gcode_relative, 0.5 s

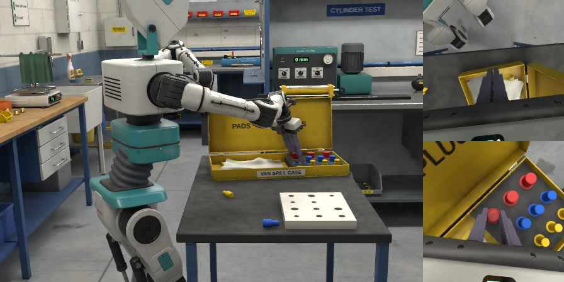R 662 -75 53, 41 8 -91, 19 -98 0, 27. L 309 45 125, 0 0 -100, 49 87 0, 3. Base. Camera -621 -1687 576, 47 85 -22, 87 -49 -3

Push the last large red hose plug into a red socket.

T1 G91 G1 X0.0 Y0.0 Z0.0 A0.0 B0.0 C0.0 S42.2
T2 G91 G1 X0.0 Y0.0 Z0.0 A0.0 B0.0 C0.0 S6.3
